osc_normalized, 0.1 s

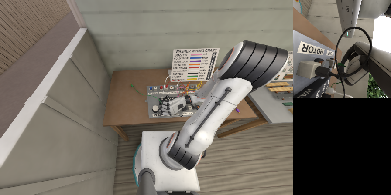R 380 46 72, 46 71 -54, -81 58 6, 1, tips 25 50 155, 26 79 157, 9 64 88, -14 62 78, -32 60 71. Base. Head 0 56. Camera 12 156 751, 55 0 -83, 0 -100 0

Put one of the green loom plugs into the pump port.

[-0.003, 0.004, -0.001, -0.026, -0.029, 0.000, 1.00, 0.000, -0.006, 0.000, 0.000, 0.000, 0.000, 0.000, 0.000, 0.000, 0.000, 0.000, 0.000, 0.000, 0.000, 0.000, 0.000, 0.000, 0.000, 0.000, 0.000]
